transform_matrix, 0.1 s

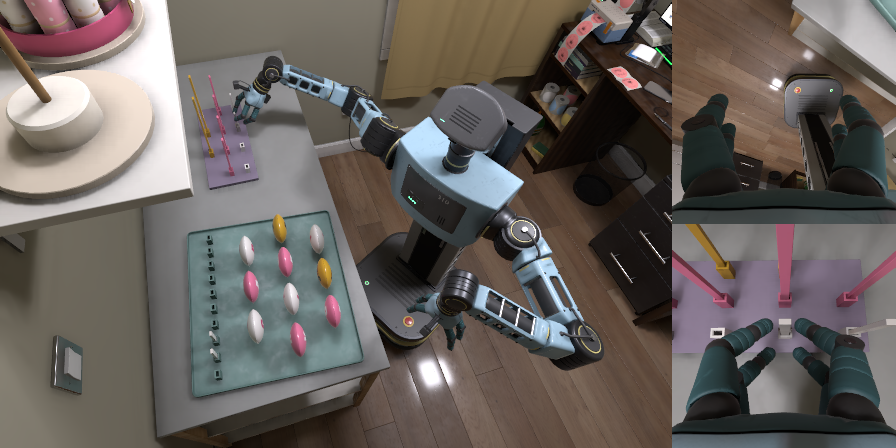R 230 -746 81, 54 -28 -79, -47 -88 0, 21, tips 19 -19 131, 19 19 131, -19 18 131, -19 -18 131. L 345 222 140, 0 0 -100, 0 -100 0, 112, tips 19 66 131, 19 -66 131, -19 -66 131, -19 66 131. Base. Camera 776 253 1157, -38 -35 -86, -71 70 3
right matrix: 0.697 -0.468 0.544 0.230 -0.371 -0.884 -0.285 -0.746 0.614 -0.004 -0.789 0.081; gripper: 0.021; thumb: 0.019 -0.019 0.131; index: 0.019 0.019 0.131; middle: -0.019 0.018 0.131; ring: -0.019 -0.018 0.131
left matrix: 1.000 0.001 -0.002 0.345 0.001 -1.000 0.000 0.222 -0.002 0.000 -1.000 0.140; gripper: 0.112; thumb: 0.019 0.066 0.131; index: 0.019 -0.066 0.131; middle: -0.019 -0.066 0.131; ring: -0.019 0.066 0.131
base: 0.000 0.000 0.000

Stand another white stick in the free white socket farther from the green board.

right matrix: 0.697 -0.468 0.544 0.230 -0.371 -0.884 -0.284 -0.746 0.614 -0.004 -0.790 0.102; gripper: 0.023; thumb: 0.019 -0.020 0.131; index: 0.019 0.020 0.131; middle: -0.019 0.020 0.131; ring: -0.019 -0.020 0.131
